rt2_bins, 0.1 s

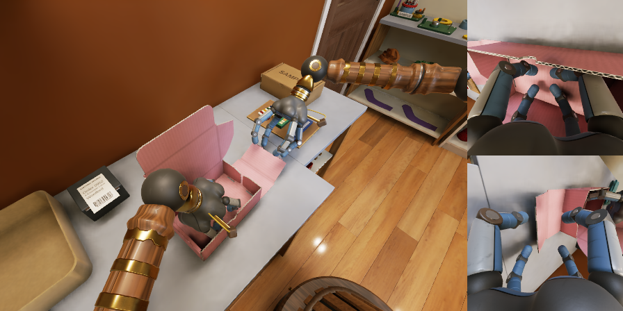R 630 -220 69, -2 71 -71, 69 52 50, 96, tips 0 -58 179, 57 0 179, 0 58 179, -58 0 179. L 610 57 26, 1 -40 -91, -73 63 -28, 40, tips 0 27 175, 33 0 178, 0 -33 178, -28 0 176. Base. Camera 379 229 623, 44 -46 -77, -73 -68 -1

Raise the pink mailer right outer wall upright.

0 127 132 121 128 128 128 130 128 128 128 128 128 128 128 128 128 128 128 128 128 128 127 128 128 128 181 128 129 128 128 128 128 128 128 128 127 128 128 128 128 128
